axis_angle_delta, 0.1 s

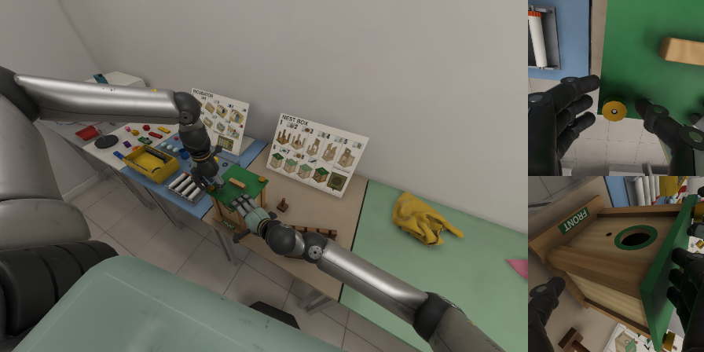R 419 206 143, 44 69 -57, 31 49 82, 109, tips 0 -64 145, 23 63 147, 0 63 146, -23 63 146. L 455 349 203, 1 0 -100, -15 -99 0, 44, tips 0 29 145, 23 -25 146, 0 -32 147, -23 -30 147. Base. Head 20 48. Camera 126 27 729, 63 22 -75, 34 -94 0

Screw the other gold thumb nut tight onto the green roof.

right position: -0.1 -0.1 -0.3; rotation: -0.90 0.44 0.00 1.9; gripper: 9.5; thumb: 0.0 0.0 0.0; index: 0.0 -1.4 0.3; middle: 0.0 -1.4 0.3; ring: 0.0 -1.4 0.2
left position: 0.1 0.1 -0.1; rotation: 0.18 0.46 0.87 0.1; gripper: 4.1; thumb: 0.0 0.0 0.0; index: 0.0 -0.2 0.0; middle: 0.0 0.3 0.0; ring: 0.0 0.2 0.0
base: 0.0 0.0 0.0
